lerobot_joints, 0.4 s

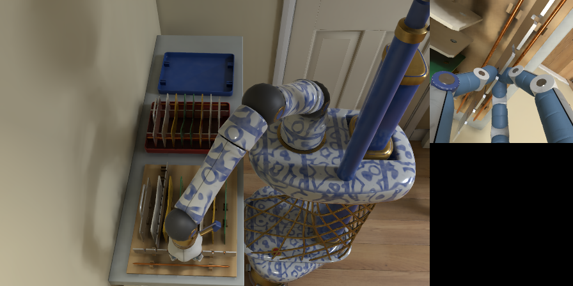R joints -53 46 -1 79 -5 59 -36, 406 407 76, 2 -11 -99, 0 99 -11, 0, tips 0 -14 145, 5 0 144, -5 0 144. Torso joints 580. Base. Camera 295 820 1143, 4 -60 -80, -100 -4 -2
{"j1.pos": -52.9, "j2.pos": 46.5, "j3.pos": -1.4, "j4.pos": 79.3, "j5.pos": -4.7, "j6.pos": 58.7, "j7.pos": -35.7, "grip.pos": 0, "thumb_x.pos": 0.0, "thumb_y.pos": -13.7, "thumb_z.pos": 144.8, "index_x.pos": 4.8, "index_y.pos": -0.3, "index_z.pos": 144.3, "middle_x.pos": -4.9, "middle_y.pos": -0.1, "middle_z.pos": 144.3, "t1.pos": 579.8, "forward.pos": 0.0, "left.pos": 0.0, "turn_left.pos": 0.0}

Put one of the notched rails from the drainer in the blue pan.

{"j1.pos": -51.7, "j2.pos": 38.2, "j3.pos": -0.8, "j4.pos": 78.3, "j5.pos": -5.0, "j6.pos": 67.8, "j7.pos": -37.1, "grip.pos": 13, "thumb_x.pos": 0.0, "thumb_y.pos": 5.4, "thumb_z.pos": 133.4, "index_x.pos": -20.0, "index_y.pos": -11.1, "index_z.pos": 124.4, "middle_x.pos": 19.9, "middle_y.pos": -11.2, "middle_z.pos": 124.4, "t1.pos": 579.9, "forward.pos": -0.2, "left.pos": 0.0, "turn_left.pos": 0.0}
